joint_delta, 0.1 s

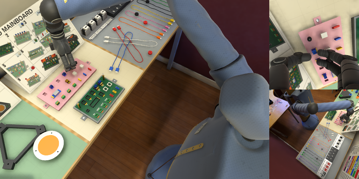R joints 122 12 -123 77 -67 45 -3, 866 -1 779, -12 14 -98, -92 36 16, 15, tips 0 -19 159, 15 18 160, -15 18 160. Torso joints 320. Base. Camera 233 352 1618, 27 -44 -85, -83 -56 3

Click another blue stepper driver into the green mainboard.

R494502503505503491505499t500500499i500500500m500500500 B500500500
